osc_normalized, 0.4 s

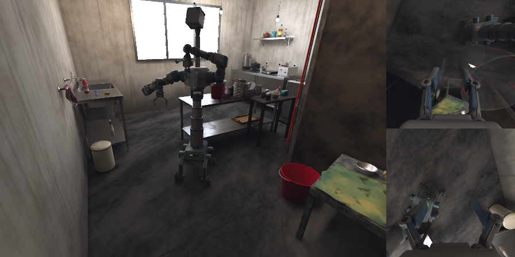R 435 -255 1021, 24 8 -97, 35 -94 1, 96. L 473 20 1298, 2 -1 -100, -98 18 -2, 48. Base. Camera 2009 438 1537, -89 -21 -40, -23 97 0

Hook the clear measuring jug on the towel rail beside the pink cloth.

[0.000, 0.000, 0.000, -0.002, 0.000, 0.000, -1.00, -0.002, -0.002, 0.000, 0.000, 0.000, 0.000, 0.19, 0.068, -0.254, -0.065]
